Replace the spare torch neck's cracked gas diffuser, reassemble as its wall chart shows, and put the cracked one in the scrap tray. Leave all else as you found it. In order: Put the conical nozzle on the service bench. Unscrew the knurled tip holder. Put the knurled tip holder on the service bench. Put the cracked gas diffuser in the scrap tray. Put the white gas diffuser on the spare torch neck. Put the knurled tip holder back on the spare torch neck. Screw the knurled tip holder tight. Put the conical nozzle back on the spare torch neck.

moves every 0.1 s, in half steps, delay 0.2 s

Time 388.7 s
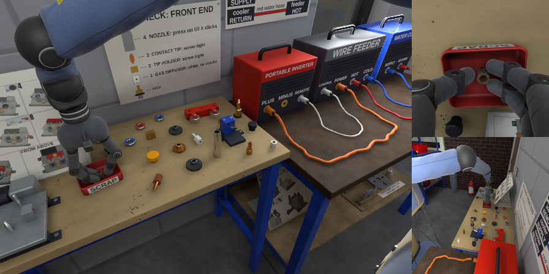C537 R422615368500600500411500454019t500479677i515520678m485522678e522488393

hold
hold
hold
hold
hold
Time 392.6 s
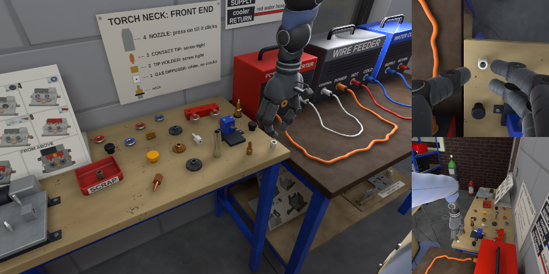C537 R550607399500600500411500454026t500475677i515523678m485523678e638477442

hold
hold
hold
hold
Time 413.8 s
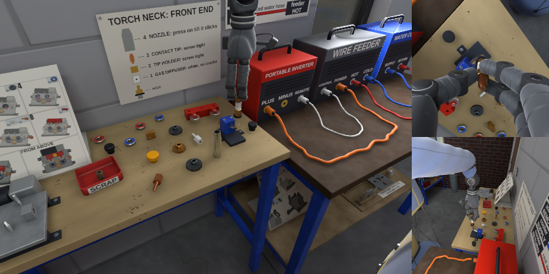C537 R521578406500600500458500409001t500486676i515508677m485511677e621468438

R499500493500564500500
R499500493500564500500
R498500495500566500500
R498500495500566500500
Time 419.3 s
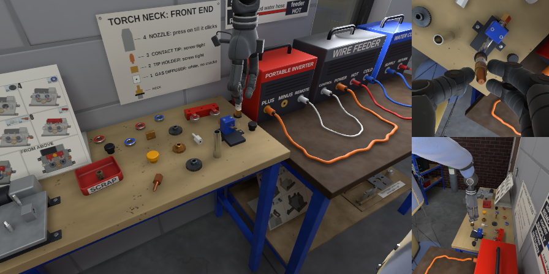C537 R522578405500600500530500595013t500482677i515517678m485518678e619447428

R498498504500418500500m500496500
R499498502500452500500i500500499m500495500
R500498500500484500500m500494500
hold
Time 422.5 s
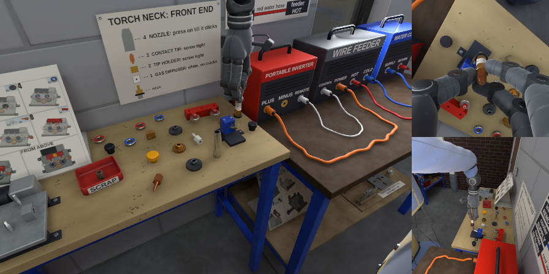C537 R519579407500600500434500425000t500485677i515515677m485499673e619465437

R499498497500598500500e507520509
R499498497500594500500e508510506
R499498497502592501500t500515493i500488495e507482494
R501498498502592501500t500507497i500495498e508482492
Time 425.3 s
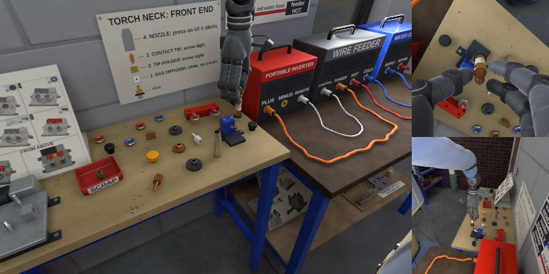C537 R518579406500600500467500406020t500478676i515521678m485520678e618457433

R499498491500404500500e499484491
R502498490500404500500e501486492
R504496491500404500500e502488494
R503496493500404500500e502488494
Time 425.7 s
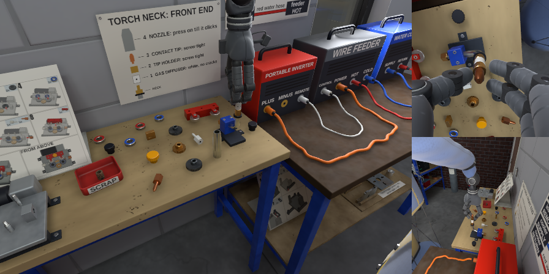C537 R519579405500600500539500408020t500478676i515521678m485520678e617453431

R503498493500402500500e501486492
R505500493500402500500e503488493
R504496495500404500500e505486493
R505496498500404500500
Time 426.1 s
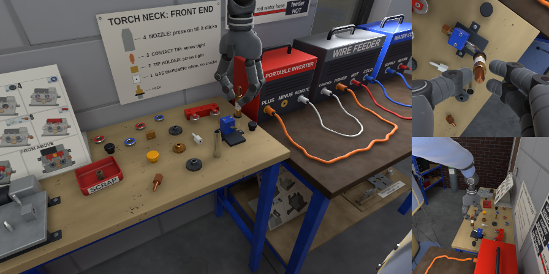C537 R520579404500600500591500459020t500478676i515521678m485520678e617449429

R505498498500404500500e505488493
R505498498500406500500
R506496500500408500500e504486491
R504496500498408499500
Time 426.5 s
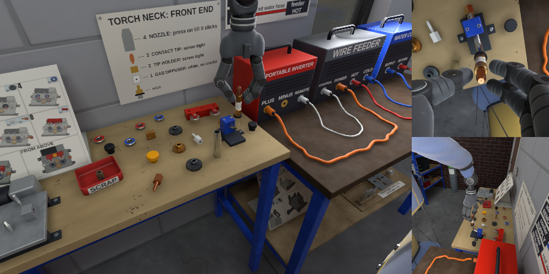C537 R521579404500600500595500530020t500478676i515521678m485520678e617446427

R504496502498408499500e501486492
R503498503500408500500t500504500i500496500m500496500
R501498503500408500500
R502498501500408500500t500504500m500495500e500486489
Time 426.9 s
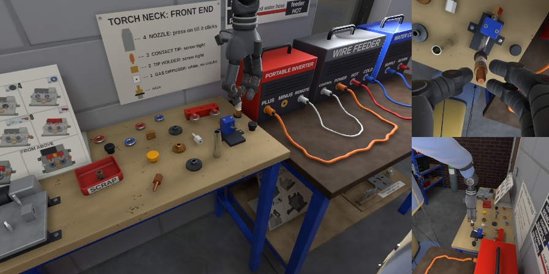C537 R522579405500600500553500585018t500479676i515520678m485519678e617442424

R501496503500408500500t500504500i500496500m500495500
R498496504500408500500t500504500m500495500e498484488
R498498504500418500500t500499500i500501500m500495500
R498498499500454500500t500499500m500495500
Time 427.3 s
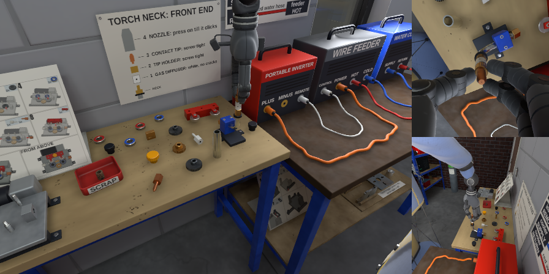C537 R522579406500600500485500599010t500483677i515517678m485513678e616438421

Rm500495500
Rt500502500i500498500m500500499
Rt500509497i500493498m500496498
Rt500514494i500489496m500493496
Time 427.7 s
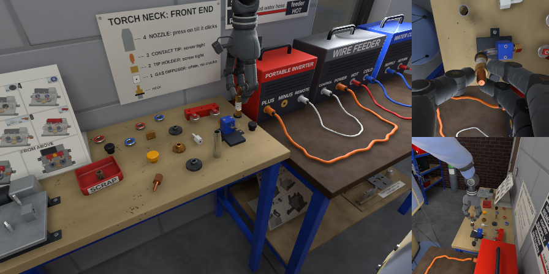C537 R522579406500600500465500594009t500482677i515518678m485508678e616437421

R500496496500528500500t500509496i500493498m500496498
R500496496500566500500t500509496i500492497m500497498e508514512
R500496494502588501500t500510496i500491497m500498499
R499496493502594501500t500512495i500490496m500497499
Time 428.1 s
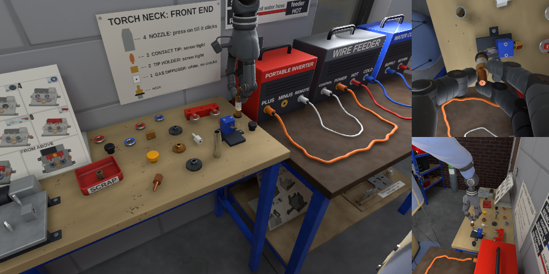C537 R522579406500600500488500599003t500484676i515516678m485504675e616439422

R499498493500594500500t500514494i500488496m500496499e505520515
R499496493500594500500t500515493i500487495m500496498
R497496492500594500500i500488495
R499498493500594500500t500515493i500486495m500497499e501520513
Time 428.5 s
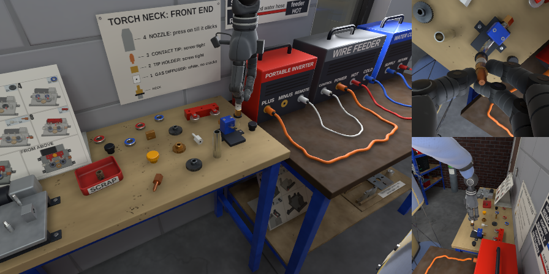C537 R521579404500600500556500583001t500485676i515516678m485500674e617442424

R497496492500594500500
R497496492501594498500
R498498495501594498500e499522513
R496498494500596500500
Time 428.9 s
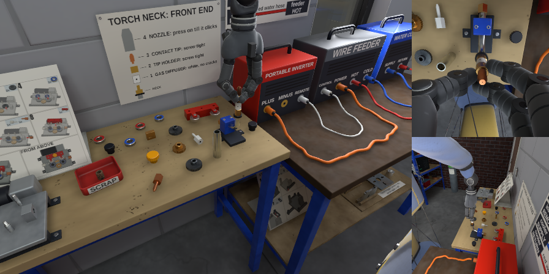C537 R520579404500600500596500527000t500485676i515516678m485499673e617446427

R498496495500598500500e502520512
R497496497500598500500
R497498497500598500500
R497498497500598500500e499524513
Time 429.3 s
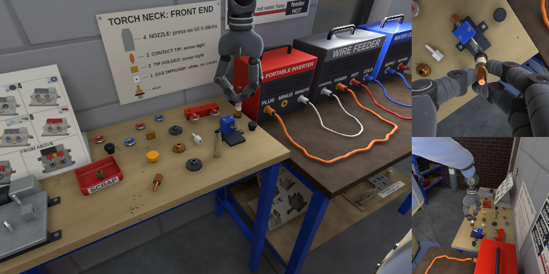C537 R519579404500600500589500455000t500485676i515516678m485499673e617450429

R497498497501596498500
R497498497501596498500e498520510
R499498497500598500500
R499496497500598500500e506520511
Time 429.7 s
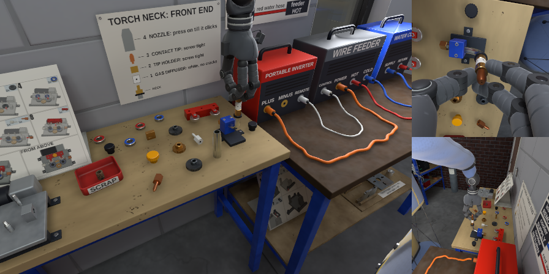C537 R518579405500600500537500407000t500485676i515515678m485499673e617454431

R501498498500598500500
R499498497500598500500e503522512
R501498498500598500500
R501498498500596500500e507518509
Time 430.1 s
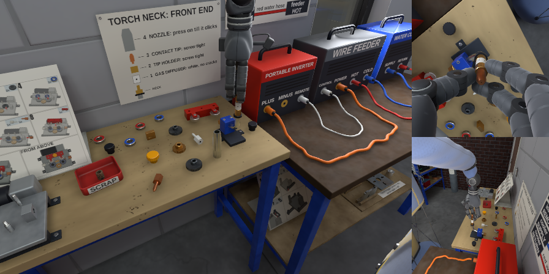C537 R519579407500600500464500407000t500484676i515515678m485498673e618458434

R501498498500598500500
R502498496500598500500
R503498497500596500500e507520509
R502498496500596500500
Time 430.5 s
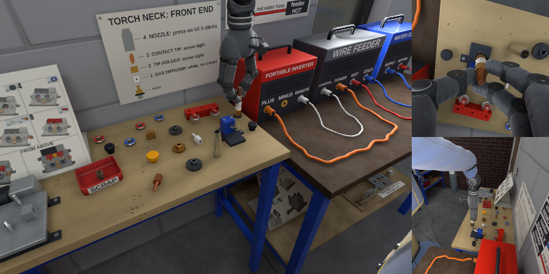C537 R520579408500600500411500455000t500484676i515515678m485498673e620462436

R502498494500596500500
R502498494500594500500t500509497i500493498m500499500e508518508
R502498494500594500500t500501500i500499500m500499500
R502498494501588498500t500499500i500501500m500501500
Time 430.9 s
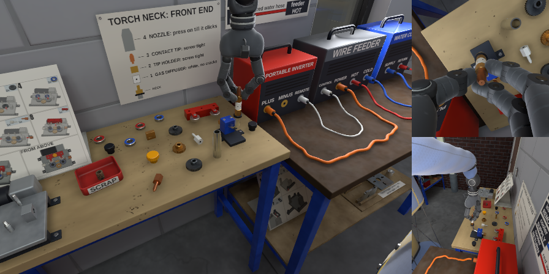C537 R521579408500600500403500526000t500484676i515515678m485498673e621465437

R502498496501558498500t500498500i500503500m500503500e502512505
R500498496500522500500t500497499i500504499m500505500
Rt500495500i500505500m500511502
Rt500495500i500503500m500516503
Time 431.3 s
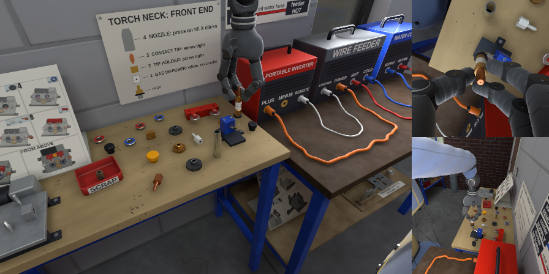C537 R521579407500600500423500564006t500481676i515518678m485501673e621467438

R499498497500496500500t500497500i500501500m500515503
R496498498500464500500t500501500m500511503
R494498498500428500500t500501500m500506502e497490497
R494498498500410500500
